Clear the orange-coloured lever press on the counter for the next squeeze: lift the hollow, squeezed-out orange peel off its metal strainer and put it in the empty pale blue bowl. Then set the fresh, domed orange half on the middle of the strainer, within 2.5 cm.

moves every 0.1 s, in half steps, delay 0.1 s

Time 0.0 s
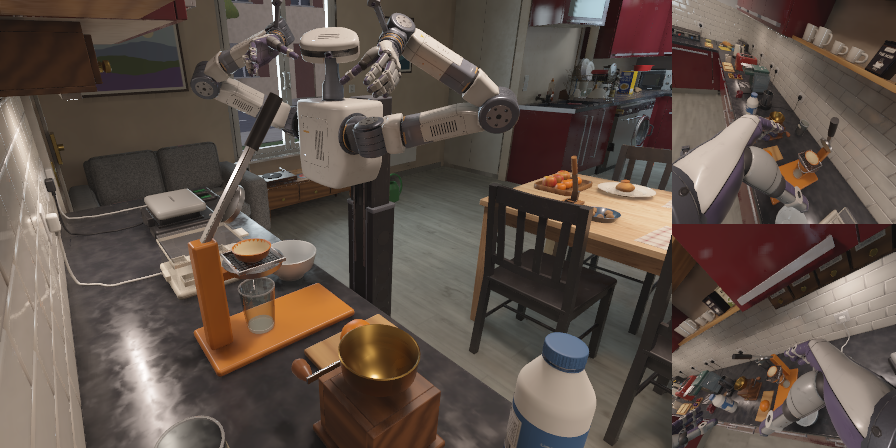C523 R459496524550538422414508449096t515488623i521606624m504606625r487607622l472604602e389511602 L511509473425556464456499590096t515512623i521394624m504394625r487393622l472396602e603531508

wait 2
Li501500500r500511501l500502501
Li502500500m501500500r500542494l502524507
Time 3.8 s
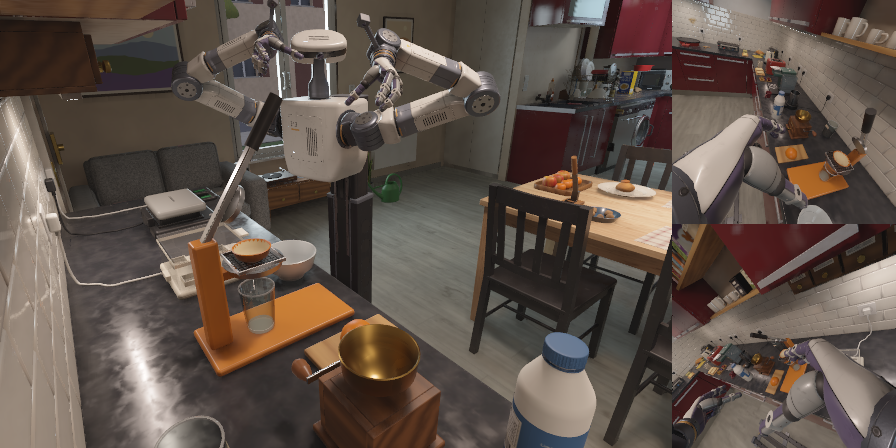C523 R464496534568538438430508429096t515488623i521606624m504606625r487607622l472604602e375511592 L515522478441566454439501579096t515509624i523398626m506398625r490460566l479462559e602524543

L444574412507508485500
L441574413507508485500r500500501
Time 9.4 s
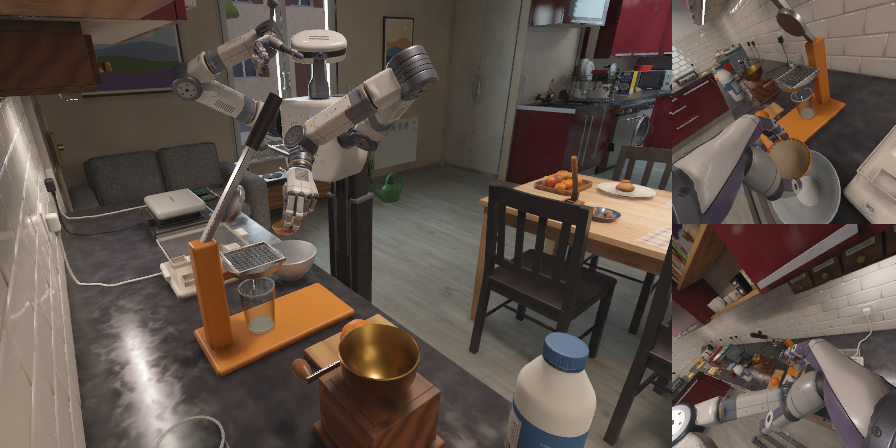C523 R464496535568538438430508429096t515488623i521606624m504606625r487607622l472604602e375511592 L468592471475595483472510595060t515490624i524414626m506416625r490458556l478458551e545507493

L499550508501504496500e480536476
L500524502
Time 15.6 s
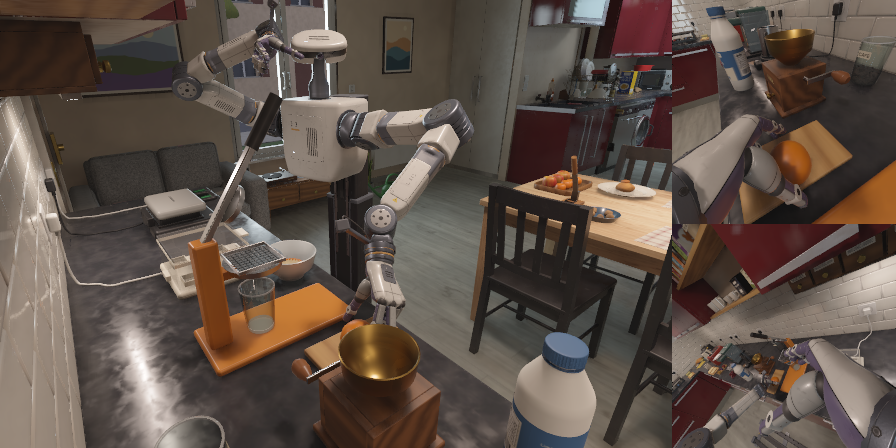C523 R464496534568538438430508429096t515488623i521606624m504606625r487607622l472604602e375511592 L510620404457587476455502589094t515508624i524398626m507399625r490460566l479461559e567537491

Lt500489499i500510499m500512500
Lt500490499i500509499m500512500
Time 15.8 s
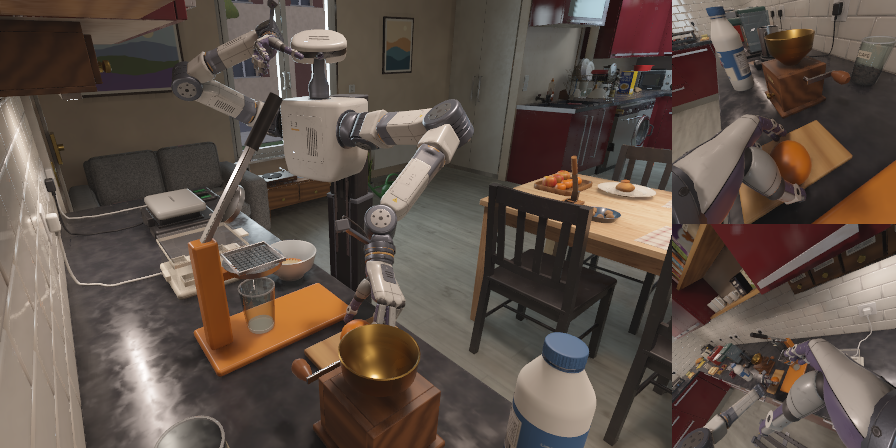C523 R464496534568538438430508429096t515488623i521606624m504606625r487607622l472604602e375511592 L510620404457587476455502589082t515502625i523404626m507405625r490460566l479461559e567537491

Lt500488500i500511500m500512500
Lt500487500i500513500m500511500
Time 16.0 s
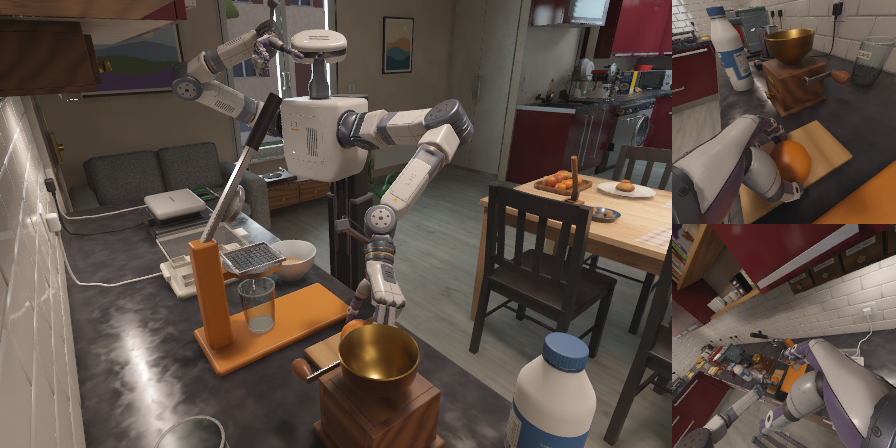C523 R464496534568538438430508429096t515488623i521606624m504606625r487607622l472604602e375511592 L510620404457587476455502589066t515494624i523412625m507414625r490460566l479461559e567537491

Lt500496500i501500500m500501500
Lt500491500i500499500m500503499r500500499l500500499
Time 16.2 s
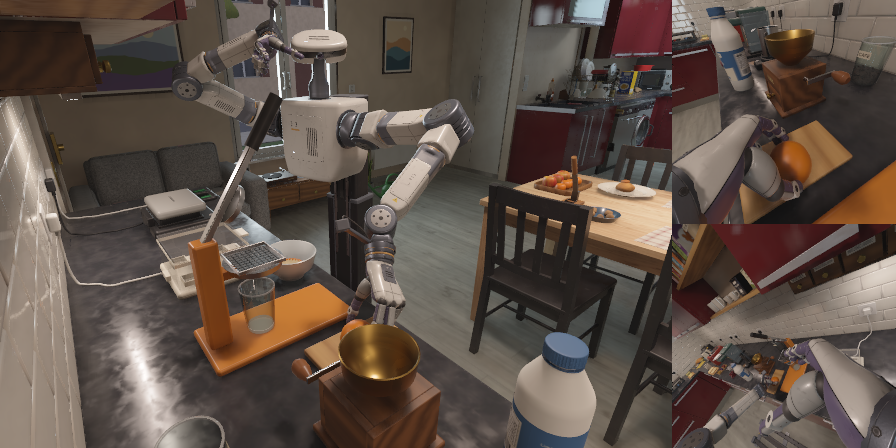C523 R464496534568538438430508429096t515488623i521606624m504606625r487607622l472604602e375511592 L510620404457587476455503589061t515493624i524417626m507416626r490460566l479461559e567537491

Lt500485500i499502500m499505499r500500497l500500497
Lt500485500i499505500m499508499
L500498500t500485499i500507500m500510499r500500497l501500497
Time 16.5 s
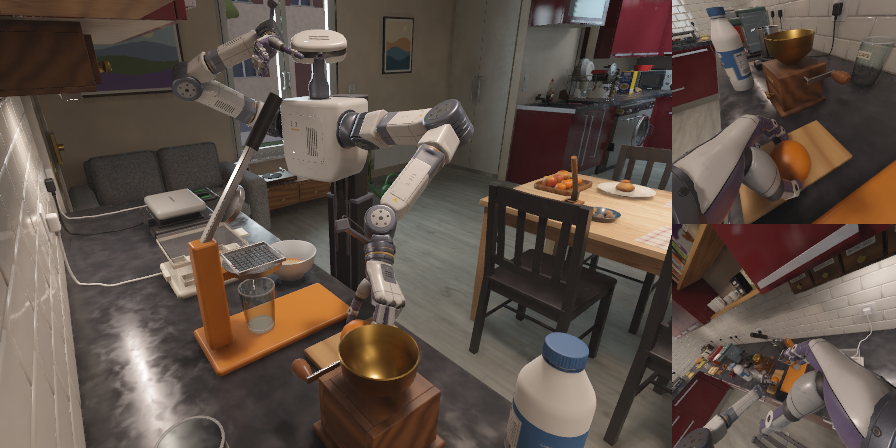C523 R464496534568538438430508429096t515488623i521606624m504606625r487607622l472604602e375511592 L510620404457587476455502589062t515492624i524415625m507415625r490460565l479461559e567537491

L500486500r500500497
L500470500m500510498l501499498
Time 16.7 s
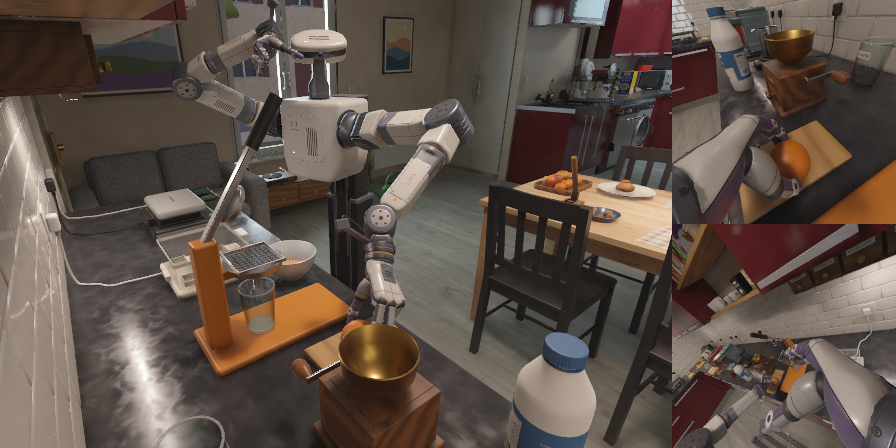C523 R464496534568538438430508429096t515488623i521606624m504606625r487607622l472604602e375511592 L510620404457587476455502589060t515490625i523416626m506415626r490460563l479461556e567537491

L498446502r500500497l500500498
L495428507
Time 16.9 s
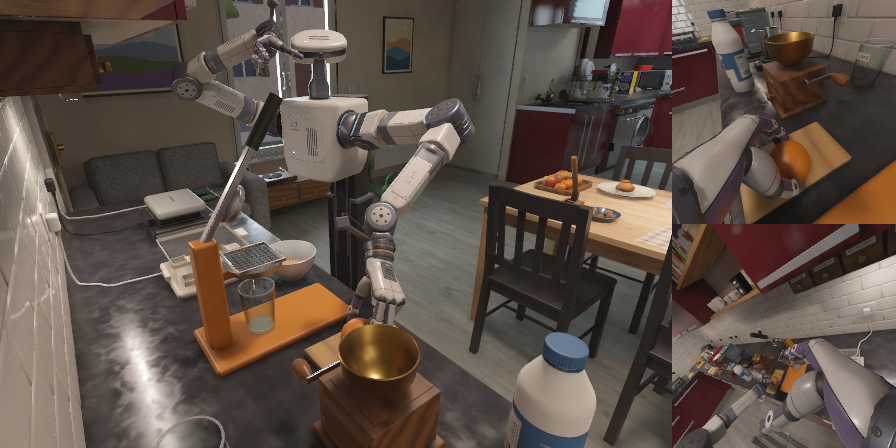C523 R464496534568538438430508429096t515488623i521606624m504606625r487607622l472604602e375511592 L510618404457587476455502589059t515490625i524417626m507415626r490460561l479460555e568536491

L485412520r500499497l500500498
L474404534
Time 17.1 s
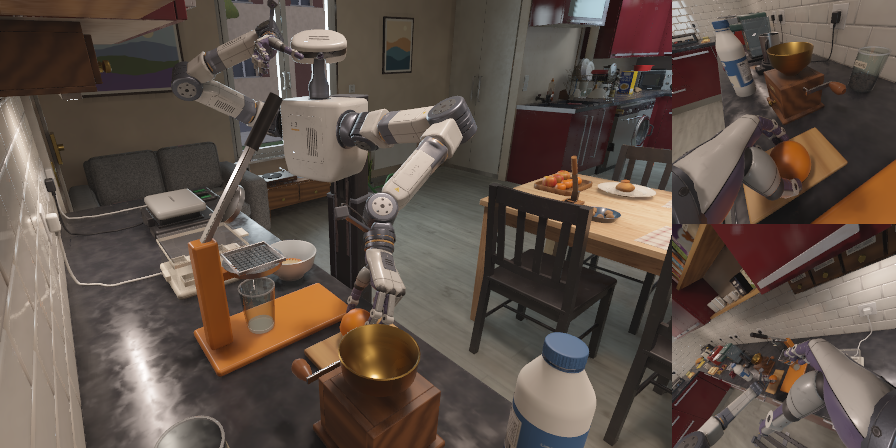C523 R464496534568538438430508429096t515488623i521606624m504606625r487607622l472604602e375511592 L509612405457587476455503589059t515490625i524417626m506416625r490460559l479460554e570535493

L463408551
L453414563t501485499m500508499r499499499l500499499
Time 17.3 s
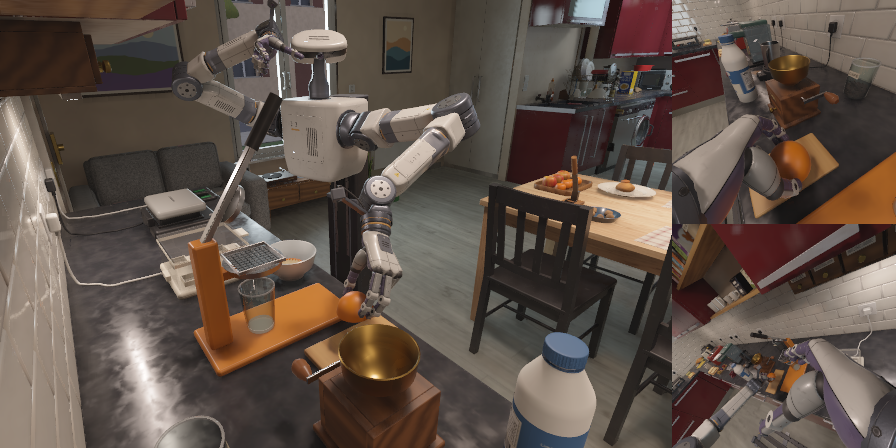C523 R464496534568538438430508429096t515488623i521606624m504606625r487607622l472604602e375511592 L507603407457587475455503589059t515490625i524417626m506416625r490459558l479460553e573533495

L446422572
L443424576
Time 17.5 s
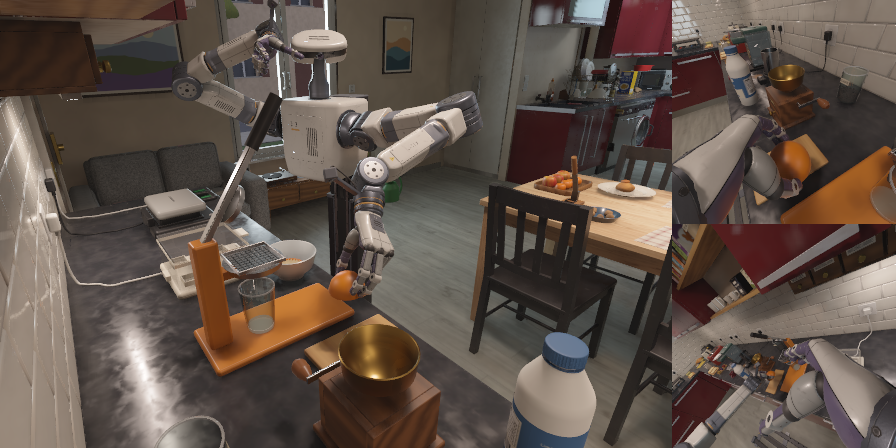C523 R464496534568538438430508429096t515488623i521606624m504606625r487607622l472604602e375511592 L503594413457587475455503589059t515490625i524417626m506416625r490459557l479460552e576532497

L443426576r500499499l500499499
L442428571500500502500
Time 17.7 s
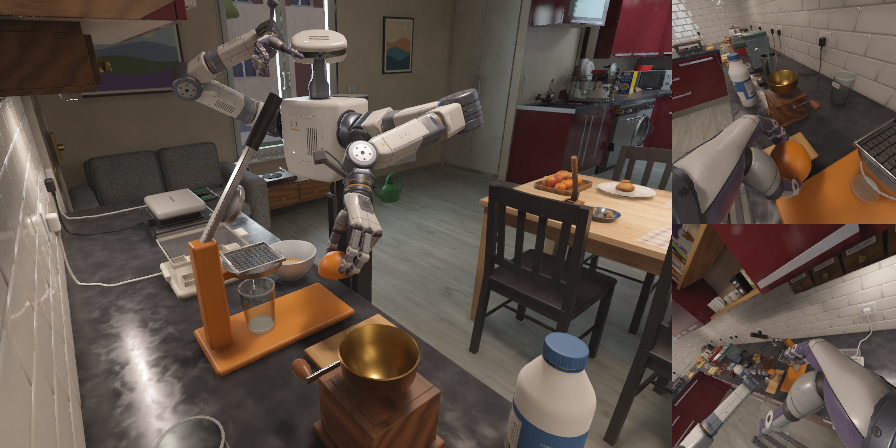C523 R464496534568538438430508429096t515488623i521606624m504606625r487607622l472604602e375511592 L499589418457587475455503589059t515490625i524417626m507416625r490458557l478459552e576530499

L433436552
L424448528
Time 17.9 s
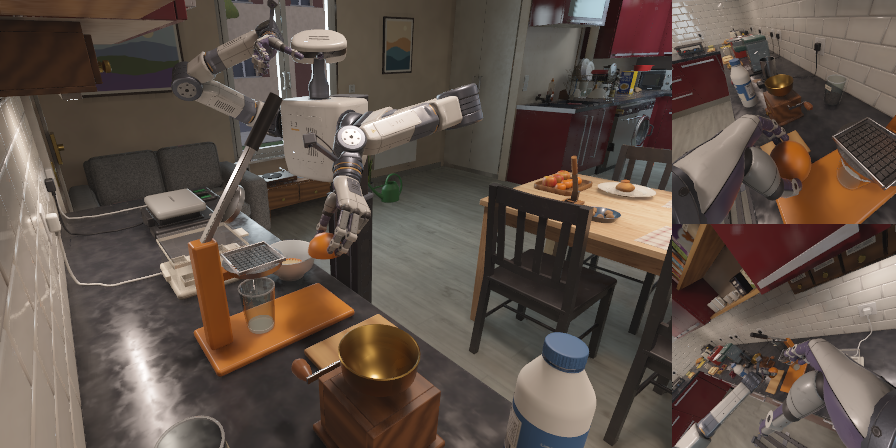C523 R464496534568538438430508429096t515488623i521606624m504606625r487607622l472604602e375511592 L493580427456587475455503589059t515490625i524417626m507416625r490458556l478458551e576526499

L429470500
L440486484
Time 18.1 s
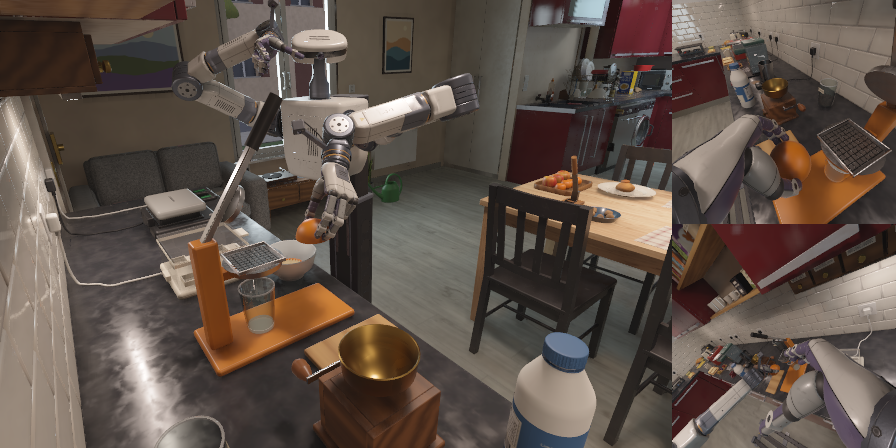C523 R464496534568538438430508429096t515488623i521606624m504606625r487607622l472604602e375511592 L486575431456586475454503589059t515490625i524417626m507416625r490458556l478458551e571520498

L464496482
hold
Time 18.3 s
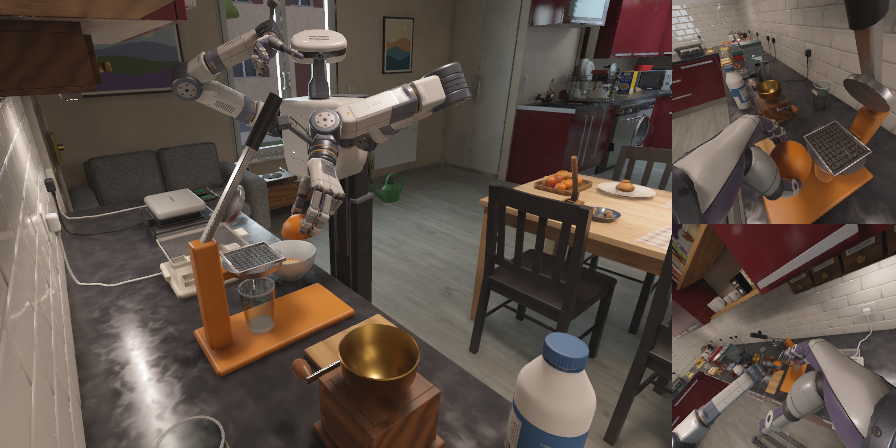C523 R464496534568538438430508429096t515488623i521606624m504606625r487607622l472604602e375511592 L480574430456586475454503589059t515490625i524417626m507416625r490458556l478458551e564516496

hold
hold
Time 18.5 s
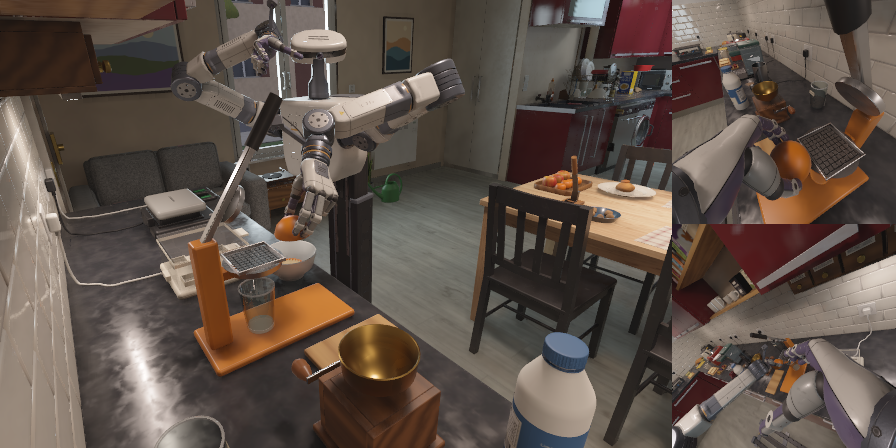C523 R463496534568538438430508429096t515488623i521606624m504606625r487607622l472604602e375511592 L478573428456586475455502589059t515490625i524417626m507416625r490458556l478458551e562514496

hold
L476502484
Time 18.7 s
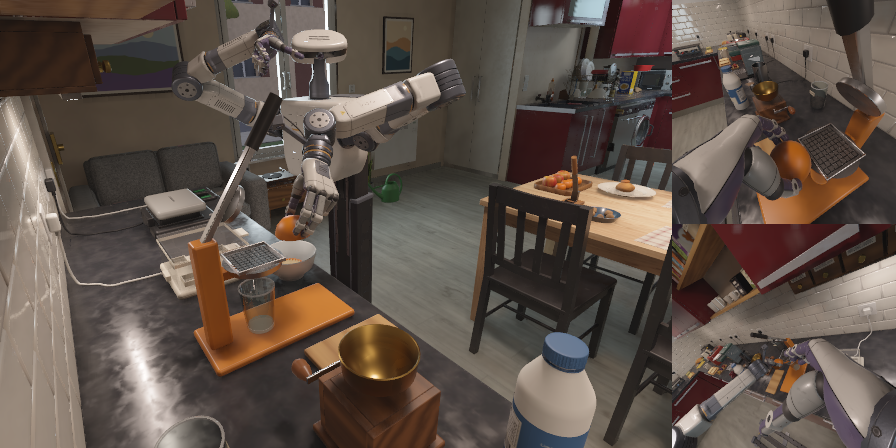C523 R464496534568538438430508429096t515488623i521606624m504606625r487607622l472604602e375511592 L478573428456586475455502589059t515490625i524417626m507416625r490458556l478458551e562514496

L453502466
L429504450
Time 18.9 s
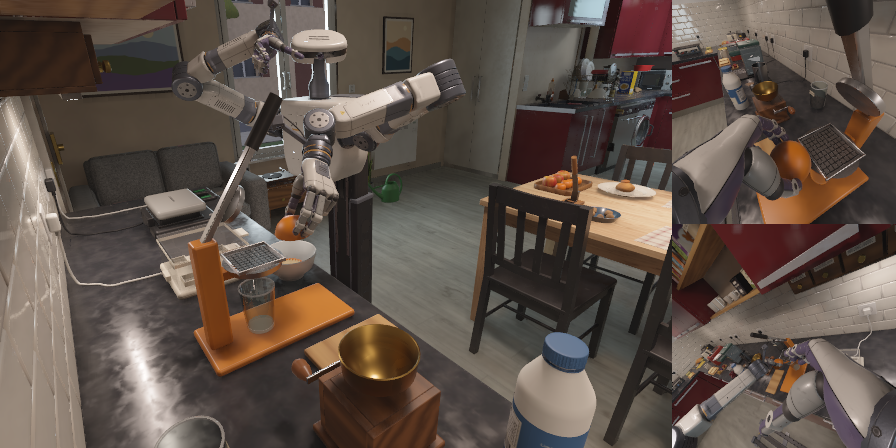C523 R464496534568538438430508429096t515488623i521606624m504606625r487607622l472604602e375511591 L477573428456586475455502589059t515490625i524417626m507416625r490458556l478458551e561514495

L424504445
L431512450
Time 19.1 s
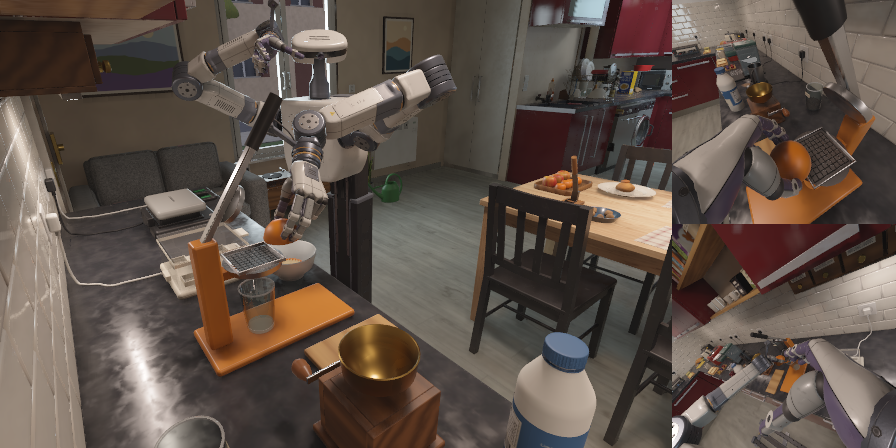C523 R464496534568538438430508429096t515488623i521606624m504606625r487607622l472604602e375511592 L473573424456586475455502589059t515490625i524417626m507416625r490458556l478458551e553512493

L448520461
L469526477
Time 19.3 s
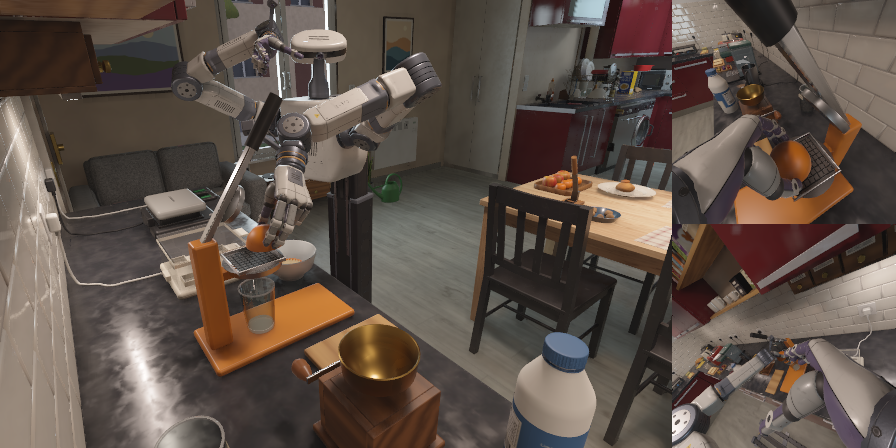C523 R464496534568538438430508429096t515488623i521606624m504606625r487607622l472604602e375511592 L464574418456586476455502589059t515490625i524417626m507416625r490458556l478458551e544511490

L486524488
L497516495
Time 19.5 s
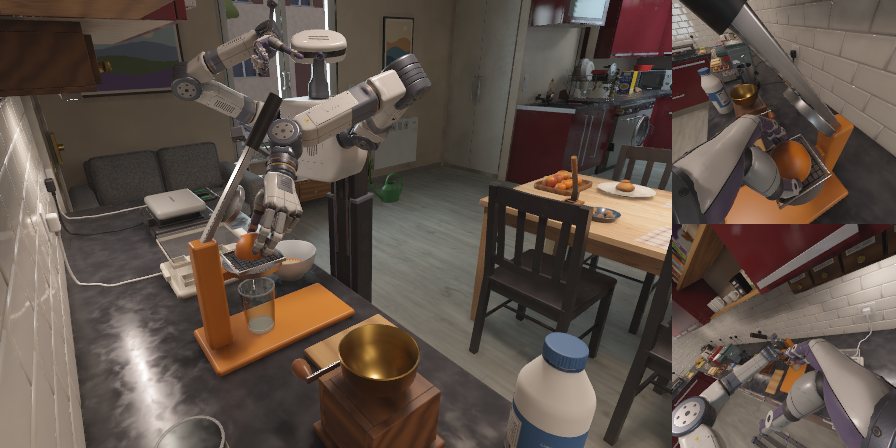C523 R464496534568538438430508429096t515488623i521606624m504606625r487607622l472604602e375511592 L460577415456587476455502589059t515490625i524417626m507416625r490458556l478458551e539512489

Lt502485499r500499500
hold
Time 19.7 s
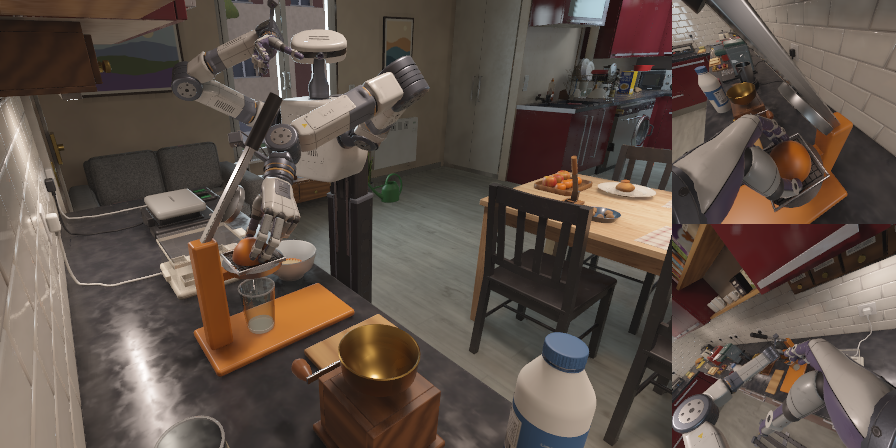C523 R464496534568538438430508429096t515488623i521606624m504606625r487607622l472604602e375511592 L460579415456586475455502589059t515490625i524417626m507416625r490458556l478458551e538513488

L500500502
hold
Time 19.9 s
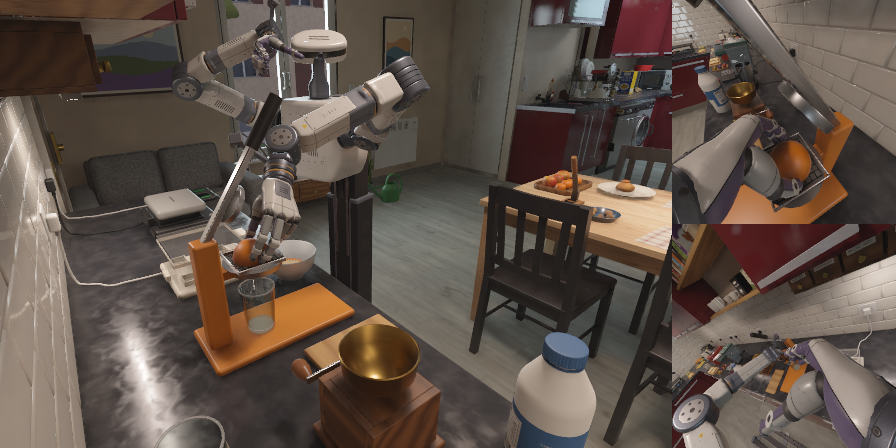C523 R464496534568538438430508429096t515488623i521606624m504606625r487607622l472604602e375511592 L460579415456586475455502589059t515490625i524417626m507416625r490457556l478458551e538513488

Lt501493500i500503500m500504500
L500496500t499500500i500501500m500501500
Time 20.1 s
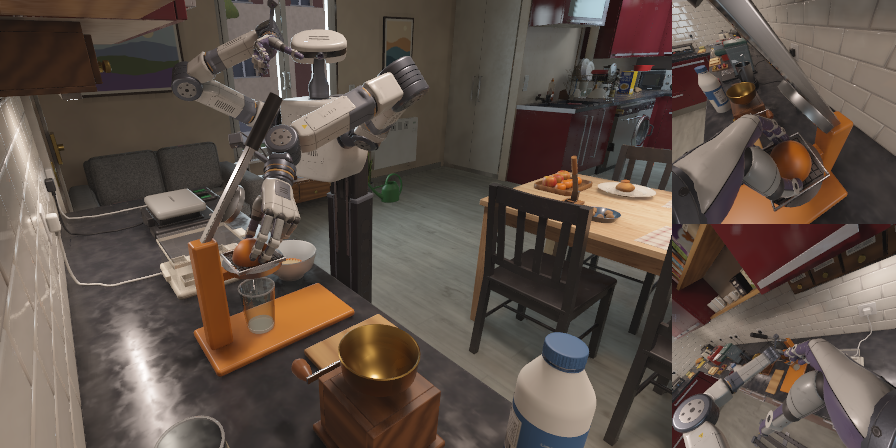C523 R464496534568538438430508429096t515488623i521606624m504606625r487607622l472604602e375511592 L460579415456586475455502589059t516490625i524417626m507416625r490457556l478458551e538513488

L500490500t500502500i500498500m500498500
L500484500t500504500i500496500m500496500
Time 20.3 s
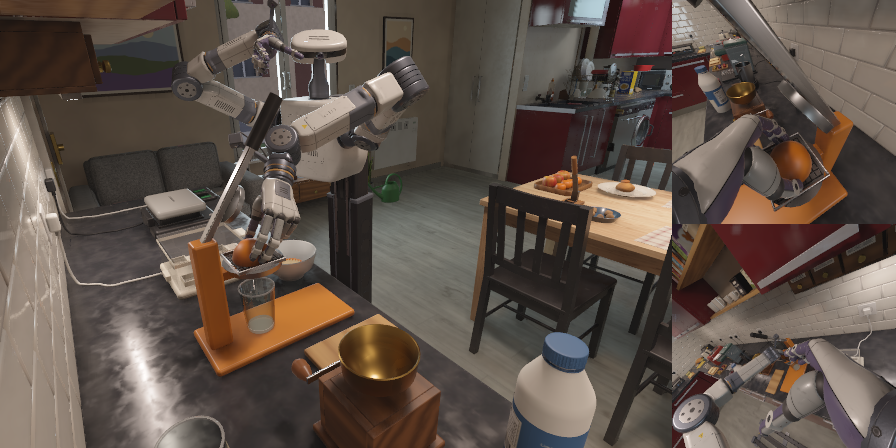C523 R464496534568538438430508429096t515488623i521606624m504606625r487607622l472604602e375511592 L460579415456586475455502589061t515492625i524417626m507415626r490457556l478458551e538513488

L507476505t500506500i500492500m500493500r500501502l500501501
L520468515r500500504l501503503
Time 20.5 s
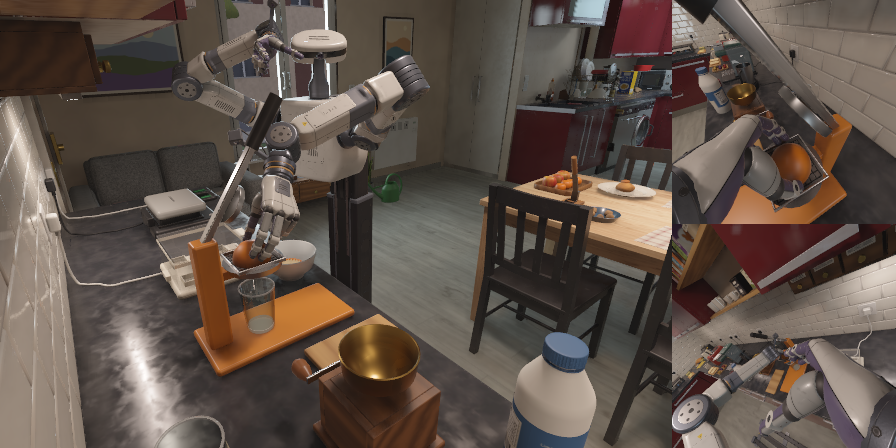C523 R464496534568538438430508429096t515488623i521606624m504606625r487607622l472604602e375511592 L460577415456586475455502589066t515494625i524414626m507412626r490457556l478458551e538512488

L542464529r500501504l501502505
L566464545l500501503
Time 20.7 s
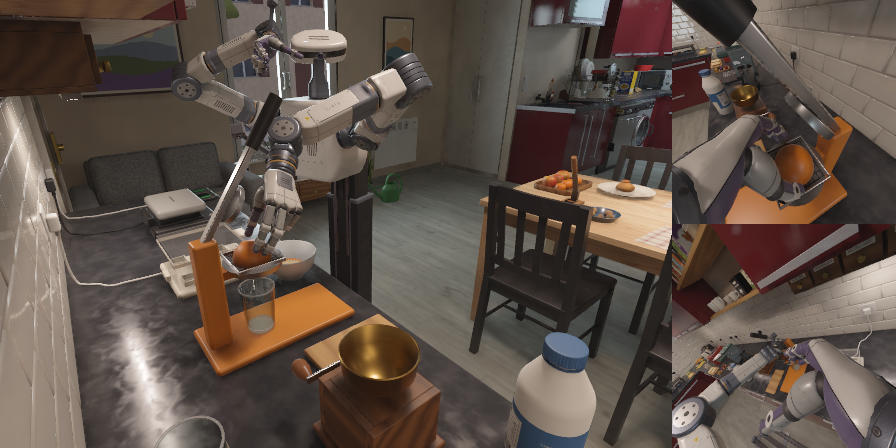C523 R464496534568538438430508429096t515488623i521606624m504606625r487607622l472604602e375511592 L461575416456586475455502589073t515497625i524410626m507409626r490458558l478460552e540511489

L584466558r500503504l500500502
L593470566r500502504l500500502
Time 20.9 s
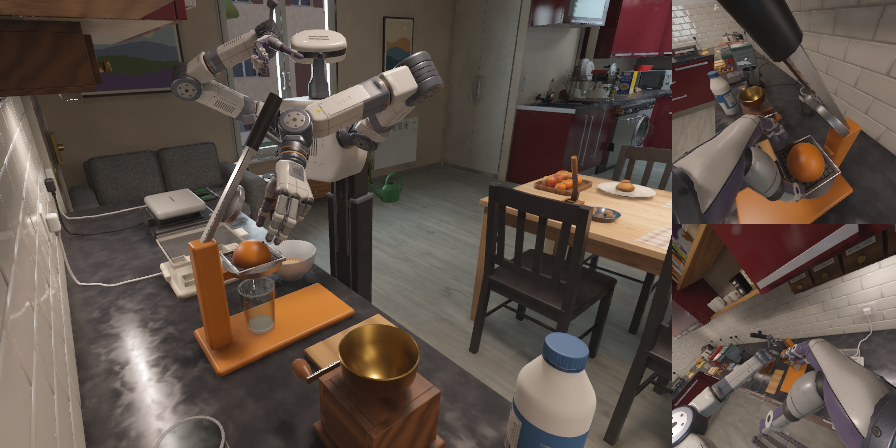C523 R464496534568538438430508429096t515488623i521606624m504606625r487607622l472604602e375511592 L468571421456586475455503589075t515498625i524409626m507408626r490458561l478461555e547510492

L589474563r500501504
L580478558l501500502
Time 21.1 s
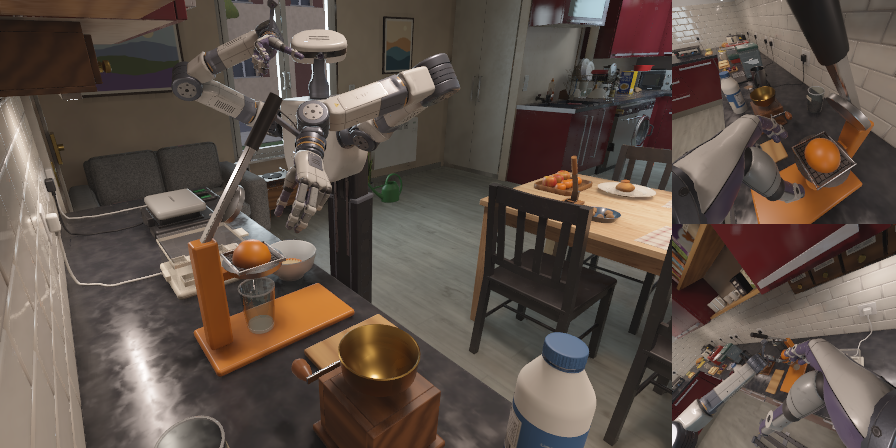C523 R464496534568538438430508429096t515488623i521606624m504606625r487607622l472604602e375511591 L477568427456586475455503589075t515498625i524409626m507408626r490460564l478461557e558512495

L565482547r500500502
L551488537l500500502
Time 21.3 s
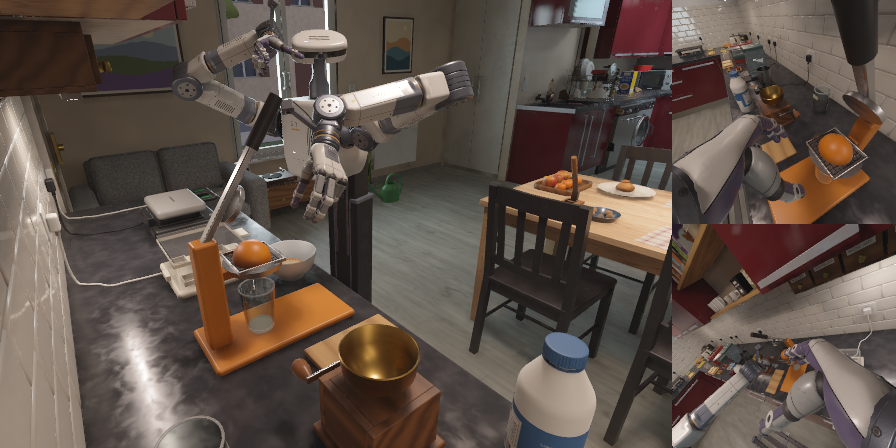C523 R464496534568538438430508429096t515488623i521606624m504606625r487607622l472604602e375511591 L484566433456586475455503589075t515498625i524409626m507408626r490460565l479461558e568515499

L533494524
L516496511l500500501
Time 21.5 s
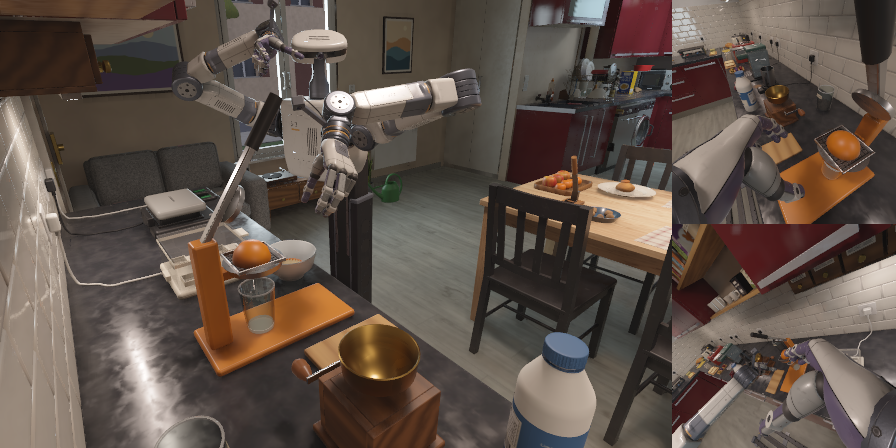C523 R464496534568538438430508429096t515488623i521606624m504606625r487607622l472604602e375511592 L489565436456586475455503589075t515498625i524409626m507408626r490460566l479461559e575520502

hold
hold
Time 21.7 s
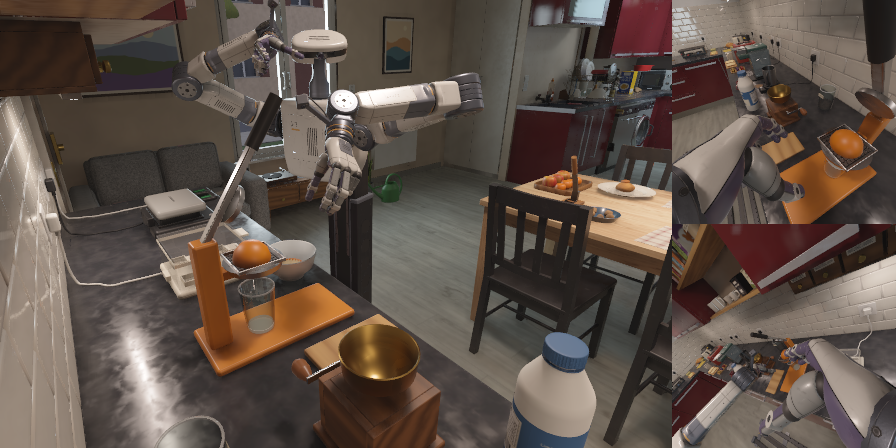C523 R464496534568538438430508429096t515488623i521606624m504606625r487607622l472604602e375511592 L490564437456586475455503589075t515498625i524409626m507408626r490460566l478461559e577522503

hold
L500500500
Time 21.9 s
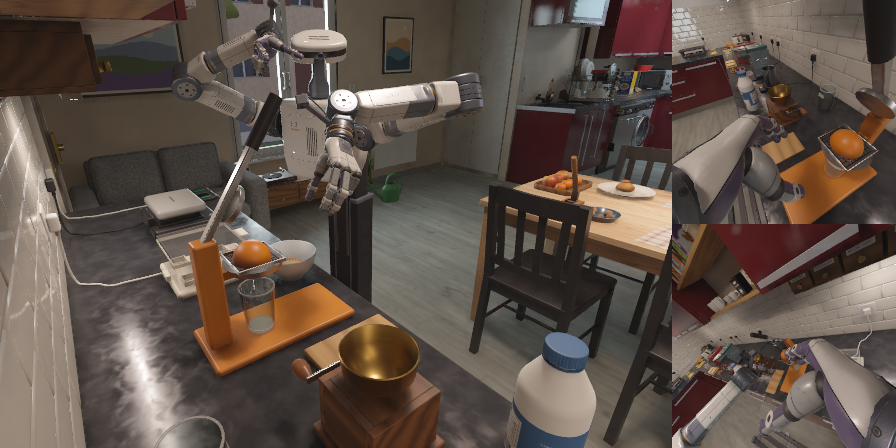C523 R464496534568538438430508429096t515488623i521606624m504606625r487607622l472604602e375511592 L490564437456586475455503589075t515498625i524409626m507408626r490460566l479461559e577522503

hold
hold
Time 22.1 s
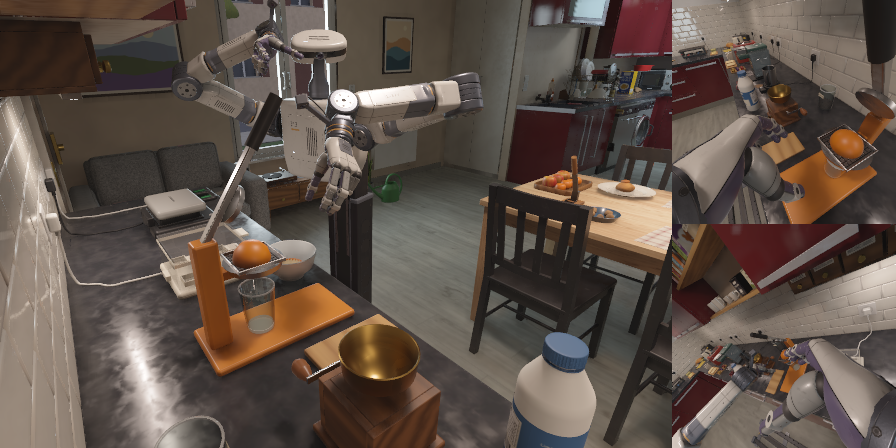C523 R464496534568538438430508429096t515488623i521606624m504606625r487607622l472604602e375511592 L490564437456586475455503589075t515498625i524409626m507408626r490460566l479461559e577522503

hold
hold
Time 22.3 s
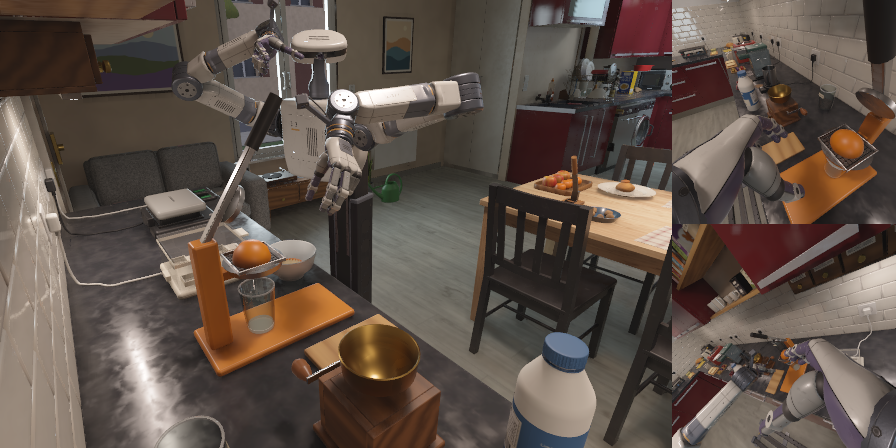C523 R464496534568538438430508429096t515488623i521606624m504606625r487607622l472604602e375511592 L490564437456586475455502589075t515498625i524409626m507408626r490460566l479461559e577522503

hold
hold
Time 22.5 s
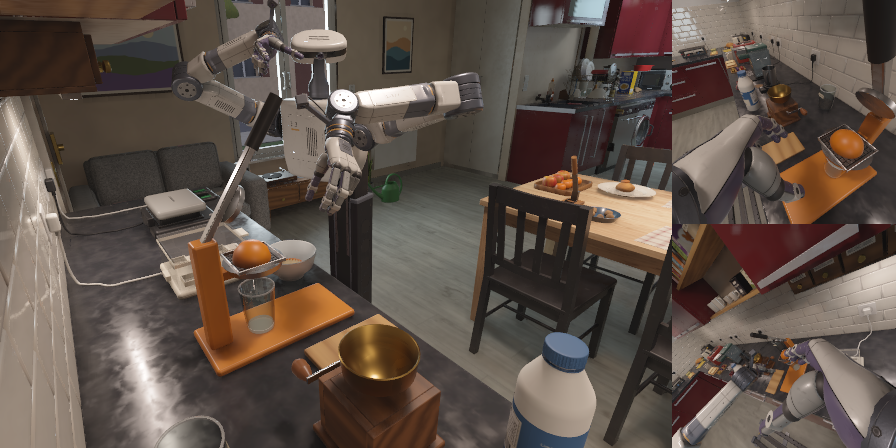C523 R464496534568538438430508429096t515488623i521606624m504606625r487607622l472604602e375511592 L490564437456586475455502589075t515498625i524409626m507408626r490460566l479461559e577522503

done
